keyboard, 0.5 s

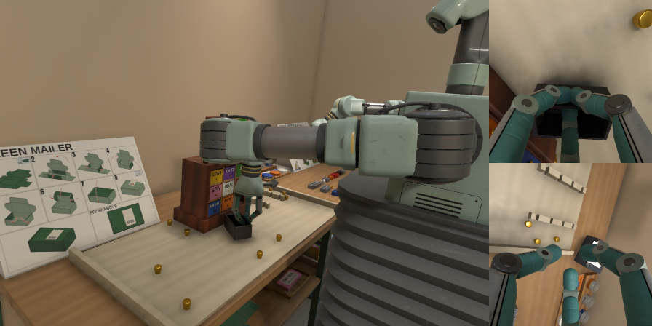R 253 219 1208, -63 77 7, -52 -49 70, 24, tips 0 -20 146, 17 10 147, -17 10 146. L 41 401 876, 0 100 0, 83 0 -55, 0, tips 0 6 146, 6 -2 145, -9 -6 146. Base. Camera 456, 2 24 97, 100 -9 0

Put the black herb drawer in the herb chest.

L> a27 r12 s71 z24
